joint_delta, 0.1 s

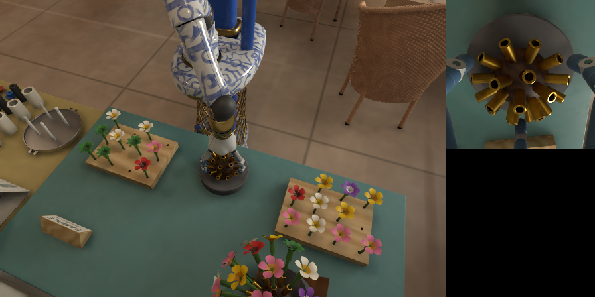R joints -11 42 26 108 -30 36 -82, 444 234 79, 1 0 -100, -75 66 -1, 122, tips 0 -69 147, 59 34 146, -60 35 147. Torso joints 565. Base. Camera 931 430 867, -55 -22 -81, -35 94 -1

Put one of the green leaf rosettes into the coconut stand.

R530448537499534555471497t500503500i497498500m502499500
